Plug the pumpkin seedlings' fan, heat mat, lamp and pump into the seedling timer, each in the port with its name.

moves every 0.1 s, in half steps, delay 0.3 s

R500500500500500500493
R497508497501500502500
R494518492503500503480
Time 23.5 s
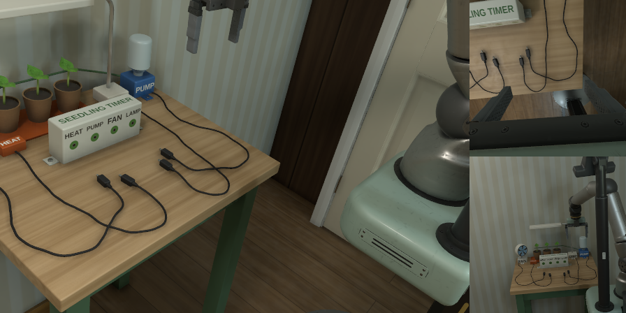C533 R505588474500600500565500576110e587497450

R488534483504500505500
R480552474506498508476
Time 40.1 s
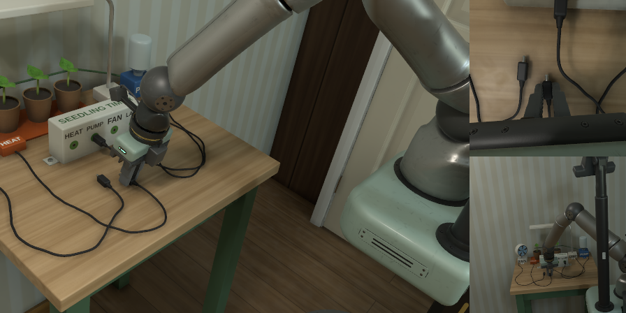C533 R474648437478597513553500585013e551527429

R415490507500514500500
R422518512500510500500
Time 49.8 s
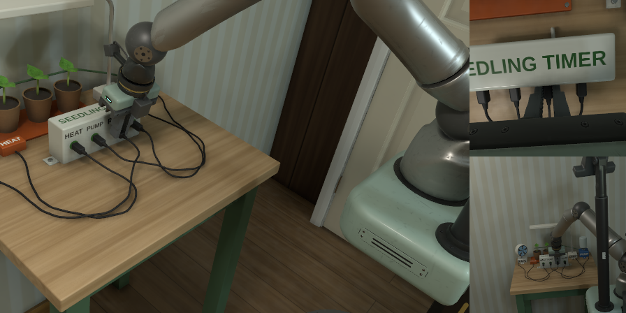C533 R464641464480597516563500578021e547530444

R505478496
R513456490500500500505
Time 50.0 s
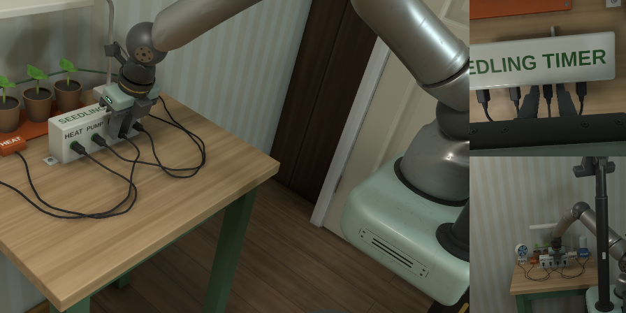C533 R464641464480597516563500578025e547530444

R522432481
R534422472500500500516
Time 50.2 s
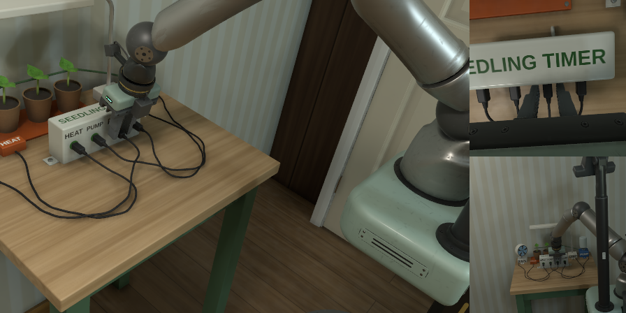C533 R464641464480597516563500578025e547529444

R543424464
R547434462499500498511
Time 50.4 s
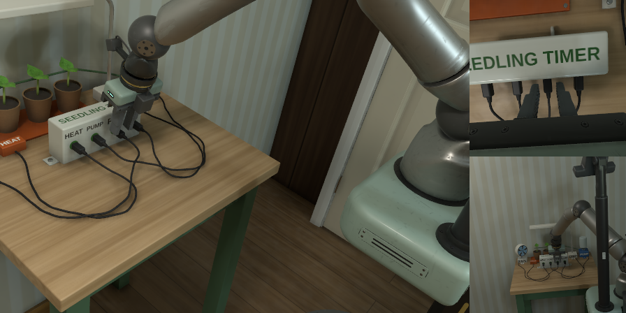C533 R465636463479596516563500578029e550526443

R544448465
R533464475502500499503
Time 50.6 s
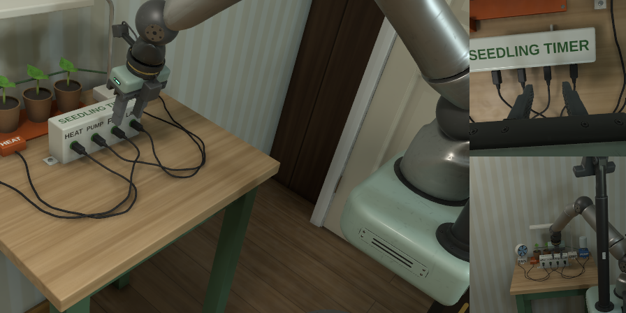C533 R469627460479596516563501578045e555520441

R521476482
R511488491499502498500
